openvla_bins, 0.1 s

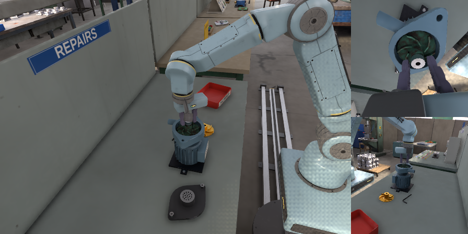R 29 14 733, 5 80 60, 94 -25 24, 32. Camera 648, -6 -79 -61

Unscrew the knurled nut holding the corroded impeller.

128 126 130 131 162 154 112
